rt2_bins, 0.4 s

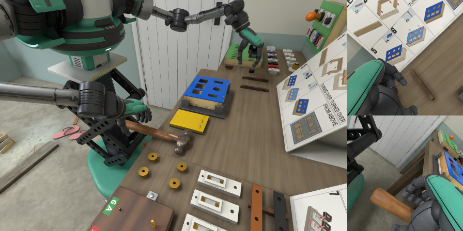R 314 -199 813, -1 11 -99, 3 99 11, 52, tips 15 13 124, 21 80 125, 4 80 125, -13 81 122, -28 83 110. L 626 240 913, 0 0 -100, -99 17 0, 26, tips 15 -18 124, 15 -75 125, 6 -44 74, -10 -41 66, -21 -39 60. Base. Camera 606 -530 1185, -31 72 -62, 92 39 -2

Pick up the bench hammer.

0 128 142 99 177 126 128 117 128 128 128 128 128 128 128 128 128 128 128 128 128 128 128 128 128 128 128 128 128 185 128 128 128 128 128 128 128 128 128 128 128 128 128 128 128 128 128 128
